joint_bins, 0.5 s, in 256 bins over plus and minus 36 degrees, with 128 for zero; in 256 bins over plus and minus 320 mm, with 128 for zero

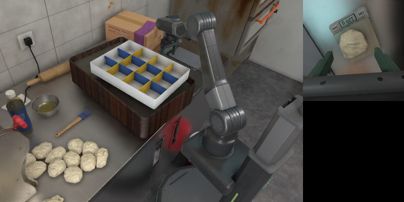R joints 12 55 53 0 72 -12, 684 -201 890, 0 0 -100, 1 100 0, 85. Torso joints 403. Base. Camera -266 757 1766, 53 -48 -69, -61 -79 8

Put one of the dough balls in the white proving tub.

128 140 135 128 108 128 197 128 128 128 128
